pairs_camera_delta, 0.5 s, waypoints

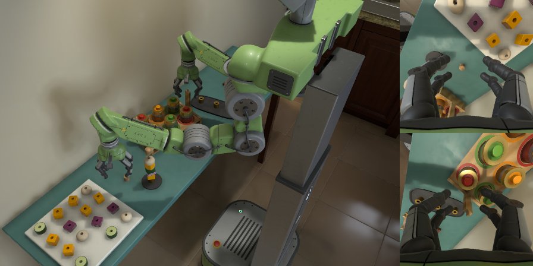R -55 -182 1537, -3 71 71, -100 -5 1, 55, tips 18 -36 147, 18 35 146, -18 35 147, -18 -36 147. L -308 141 1257, -2 71 70, -100 4 -8, 60, tips 19 38 147, 18 -38 147, -18 -38 146, -18 38 147. Base. Camera 1131, 3 -71 -70

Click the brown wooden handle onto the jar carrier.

R: position x=+52 y=-97 z=+85 rotation rx=+0.9 ry=-22.1 rz=-23.1 grip=+1 index index_x=+0 index_y=+0 index_z=+0 middle middle_x=+0 middle_y=+0 middle_z=+0 ring ring_x=+0 ring_y=+1 ring_z=-1 | L: position x=+0 y=-1 z=+1 rotation rx=-0.1 ry=+0.0 rz=+0.0 grip=+1 thumb thumb_x=+0 thumb_y=+0 thumb_z=+0 index index_x=+0 index_y=-1 index_z=+0 middle middle_x=+0 middle_y=+0 middle_z=+0 ring ring_x=+0 ring_y=+1 ring_z=+0 | base forward=+0 left=+0 turn_left=+0.0
